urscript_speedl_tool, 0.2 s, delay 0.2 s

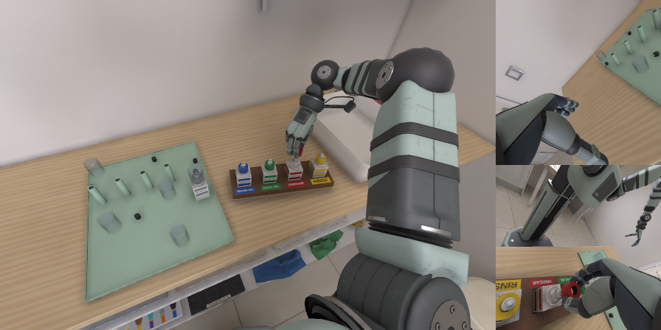R 139 457 460, 0 100 -1, -65 0 -76, 22, tips 13 20 104, 20 55 105, 6 55 105, -9 36 47. L -493 395 83, 0 100 0, 54 0 -84, 81, tips 13 10 103, 18 -89 104, 3 -89 105, -11 -90 102. Base. Head -33 48. Camera 598, 0 75 66, 100 0 0

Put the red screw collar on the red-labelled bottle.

speedl(in_tool([0.004, 0.003, 0.064, 0.00, 0.00, 0.00]), a=5) # right
rq_move(233) # right
set_thumb([0.000, 0.000, 0.000]) # right
set_index([0.000, 0.000, 0.000]) # right
set_middle([0.000, 0.000, 0.000]) # right
set_ring([0.000, 0.000, 0.000]) # right
speedl(in_tool([0.000, 0.000, 0.000, 0.00, 0.00, 0.00]), a=5) # left
rq_move(0) # left
set_thumb([0.000, 0.000, 0.000]) # left
set_index([0.000, 0.000, 0.000]) # left
set_middle([0.000, 0.000, 0.000]) # left
set_ring([0.000, 0.000, 0.000]) # left
set_base([0.000, 0.000, 0.00])
set_head([0.00, 0.00])
